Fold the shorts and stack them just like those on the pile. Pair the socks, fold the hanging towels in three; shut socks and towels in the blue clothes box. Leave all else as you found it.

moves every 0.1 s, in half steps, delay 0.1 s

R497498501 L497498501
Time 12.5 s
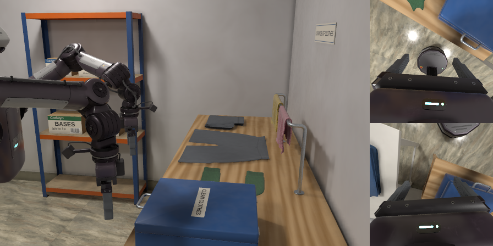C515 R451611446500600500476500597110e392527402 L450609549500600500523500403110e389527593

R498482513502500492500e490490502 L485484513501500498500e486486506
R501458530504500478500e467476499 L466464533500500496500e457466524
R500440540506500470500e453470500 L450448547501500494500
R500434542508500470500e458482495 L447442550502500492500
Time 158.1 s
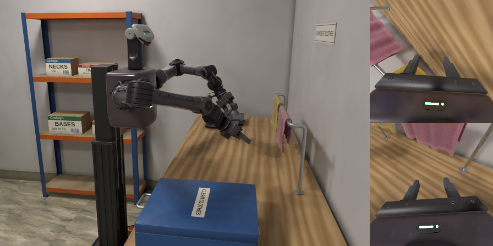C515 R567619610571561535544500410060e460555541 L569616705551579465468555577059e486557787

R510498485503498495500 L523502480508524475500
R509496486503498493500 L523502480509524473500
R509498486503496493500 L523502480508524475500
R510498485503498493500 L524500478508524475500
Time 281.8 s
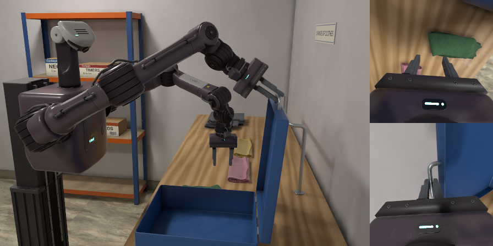C515 R571549494583553484447584510010e460533458 L539637581500600500400500501055e479546622

R489496504
hold
hold
hold
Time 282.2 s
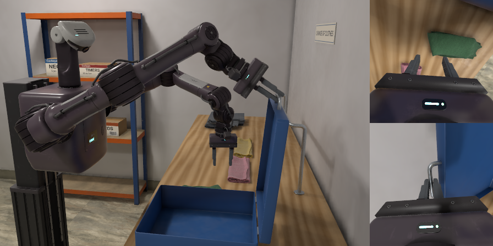C515 R571549494583554484447584510010e460533458 L539637581500600500400500501055e479546622

hold
R496496505501498498500
R501496507
R505496507499496497500
R508496506
R508496506
R508496506502498496500
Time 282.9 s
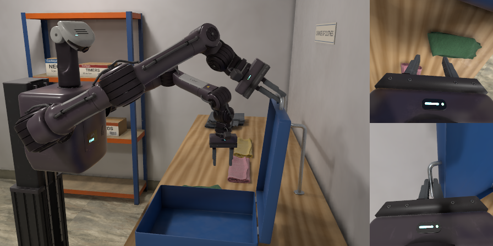C515 R573549494583553485448585509010e460534459 L539637581500600500400500501055e479546622

R506496505
R507496503499498497500
R507496503499498497500
R507496503
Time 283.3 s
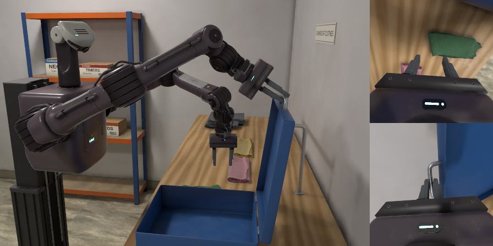C515 R575550494584552485449585509010e461534460 L539637581500600500400500501055e479546622

R507496503
R507496503500498496500
R507496503
R505496503
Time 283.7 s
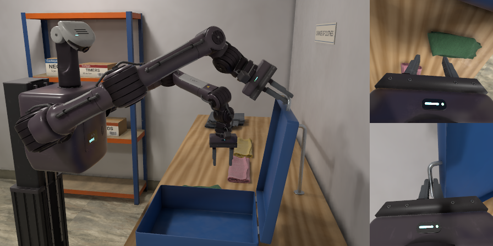C515 R578550494585551485450586509010e461535461 L539637581500600500400500501055e479546622

R505496503
R508496502
R508496502500498496500
R508496502
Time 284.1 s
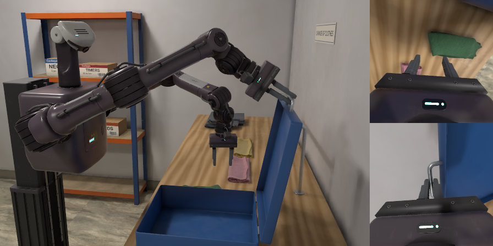C515 R580551493585551485450586509010e462535463 L539637581500600500400500501055e479546622

R506496501
R505496503
R505496503
R506496501
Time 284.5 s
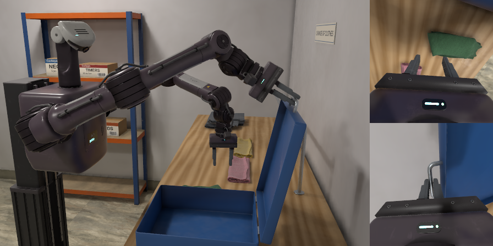C515 R583551493585550485451587509010e462536464 L539637581500600500400500501055e479546622

R508496502
R506496501
R506496501
R507496499
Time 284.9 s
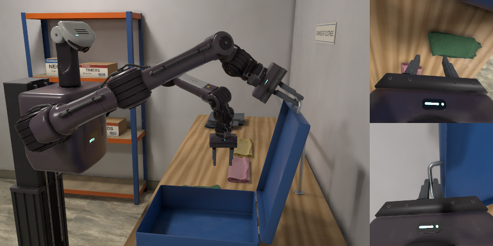C515 R585552493585550485451587509010e463537466 L539637581500600500400500501055e479546622

R511498496
R496500498500500500500
R494496499
R496498498501500498500
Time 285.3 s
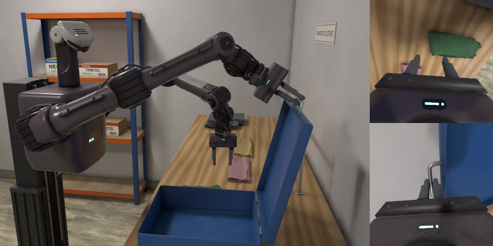C515 R586552493585550486451587508010e464537467 L539637581500600500400500501055e479546622

hold
hold
hold
R496496498
hold
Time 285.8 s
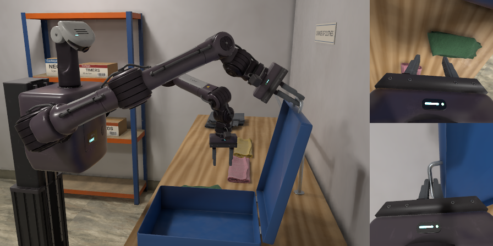C515 R586552493586550486451587508010e463537467 L539637581500600500400500501055e479546622

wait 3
R495494497501502498490
R492494498501502498510
R492494498501500498509
hold
hold
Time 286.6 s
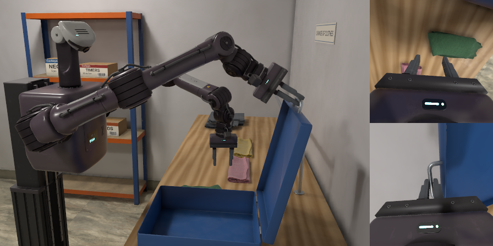C515 R585551493586550486451587509010e463537466 L539637581500600500400500501055e479546622

hold
hold
R497504496500500500505
hold
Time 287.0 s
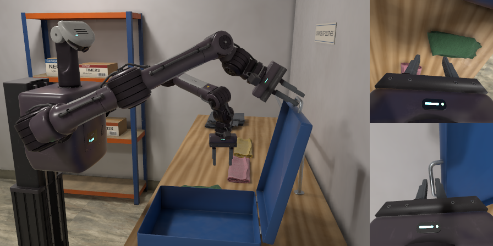C515 R585551493586549486452587509019e463537466 L539637581500600500400500501055e479546622

R495500497
hold
hold
hold
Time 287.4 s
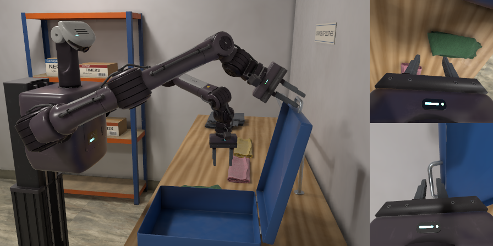C515 R585551493586549486452587509024e463537466 L539637581500600500400500501055e479546622

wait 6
R493498497
hold
R493498497
hold
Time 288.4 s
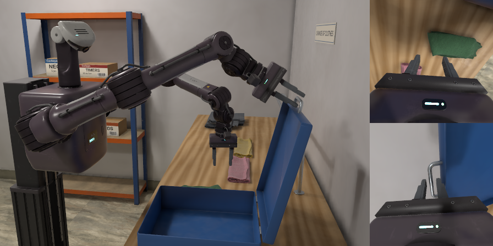C515 R585551493586549486452587509024e463537465 L539637581500600500400500501055e479546622

hold
R489496499
R482492500 L496500498500498500500
R479488498 L496502498
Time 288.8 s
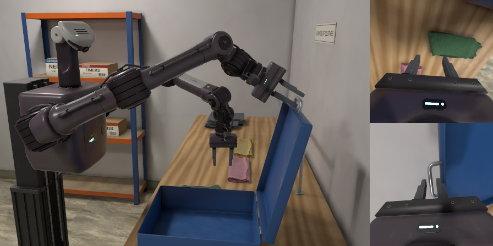C515 R584551493586549486452587509024e463537464 L539637581500600500400500501055e479546622

R479488498 L497502496500498500497
R479490501 L499502497
R479490503500500500503 L499504497
R470482503 L496506498500496500500
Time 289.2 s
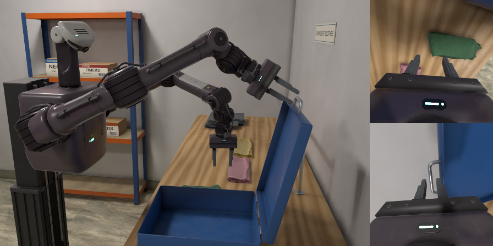C515 R580549493586549486452587509024e462535462 L539638581500600500400500499055e480547622

R458476504500500500506 L495508497500494500500
R454474504 L494508495501494498500
R454474504500500500506 L494508495501494498500
R455476505 L495510496500494500500
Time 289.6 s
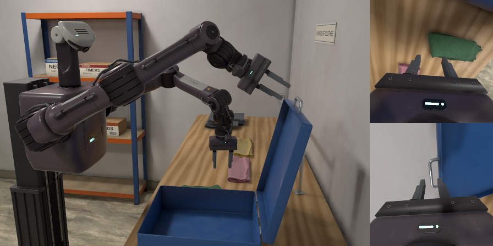C515 R573544495586549486452587508030e459533458 L539640581500600500400500496052e480548622

R454482502501502503500 L495510496500494500497
R450502484502502510500e485488481 L495510496500494500500
R444522464503500517504e477486464 L495512496500496500496
R440534449503500521500e470484457 L495514496500496500500
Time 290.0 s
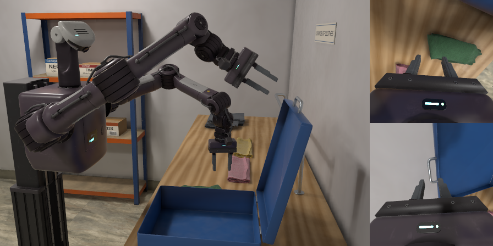C515 R563541495584551485449586509033e456530454 L538643580500600500400500491052e481549622

R440536449503500521503e468482460 L495514493500494500500
R440536453505500522500e466482464 L495514496500494500500
R440536455505500522500e463482466 L495514497500494500500
R440536455503500521500e462484468 L495514497
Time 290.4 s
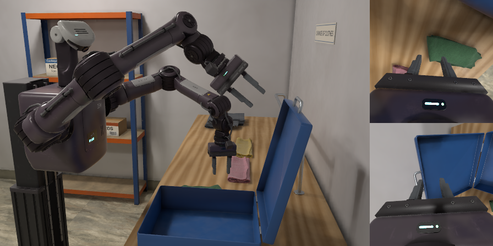C515 R551549484575565487436576511040e448526444 L538646579500600500401500488048e481551621

R440534455503500521504e463484471 L495514496501496498500
R440534453505502522500e461484475 L495514496501494498497
R440534453505502522503e462486477 L495514497500494500500
R441534456503500521500e461488479 L495514497500494500500
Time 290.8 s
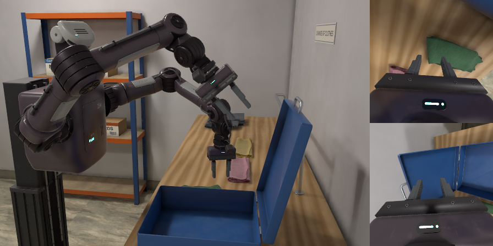C515 R538557474564576489425565514044e439522437 L537650578500600501401500484048e482553621

R441534456503500521500e460486481 L495514496
R440534453503500521500e460486483 L495514496498496499500
R440534453504500520503e461488483 L496514498498494499500
R448544455506500519500e465496481 L496516500500496500500
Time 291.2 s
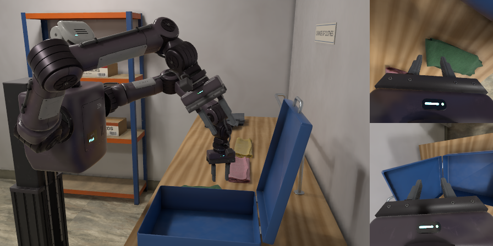C515 R525565464551586491416552515047e429519431 L537653578500600500402500480045e482555621

R457554457509500518500e475510474 L498514499500496500500
R462558455510500516500e484524468 L498514499
R464558456511500514500e486532464 L498516499500498500500
R464558456511498514500e487534467 L497516501500498500500
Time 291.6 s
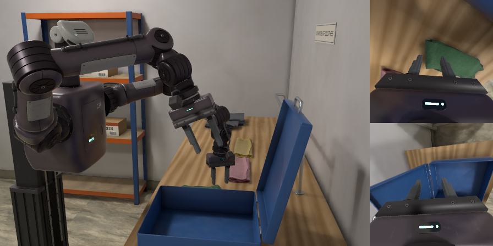C515 R516577455539592496410539518050e421521425 L536657578500600500403500477045e483557620

R461556457508498515504 L497514501500496500500
R460556458508500515500 L497514501
R461556457511500514500 L497514501501498498500
R461558457511498514500 L499514502501498498500
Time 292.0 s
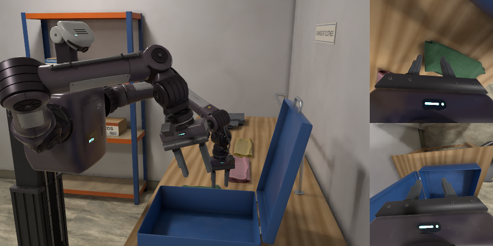C515 R508589445529596504406527520050e417528418 L536661577500600500403500475045e484559620

R465554458509498513500 L498512499500498500500
R476532475505500509500 L497508501
hold
hold
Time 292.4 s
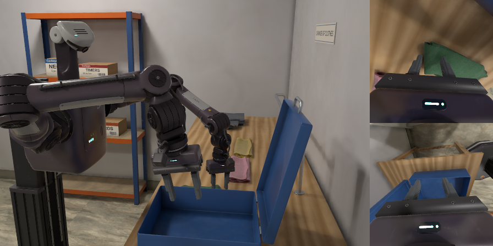C515 R501601436520597511404517520054e414535413 L536664577500600500404500474045e484560619

hold
hold
hold
R500498500
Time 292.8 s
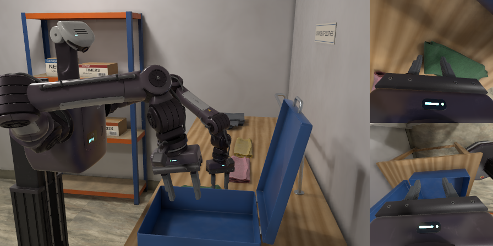C515 R501600437519598510404517520054e415535413 L536664578500600500404500474045e484560619

R501498503
hold
R499498502
hold
